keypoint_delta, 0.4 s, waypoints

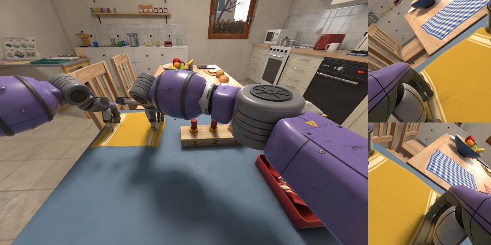R -126 321 451, 0 100 1, -3 -1 100, 44, tips 15 16 125, 21 75 126, 4 76 126, -13 76 122. L -303 321 446, 0 100 0, 3 0 -100, 42, tips 15 -19 125, 21 -76 125, 4 -76 125, -13 -76 122. Base. Camera 336, 0 57 82, 100 0 0

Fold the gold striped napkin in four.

R500501500500501512501501491t500506499i500494499m500495499r500492500 L500501501499500522500501476t501481496i500511498m500507499r500508500
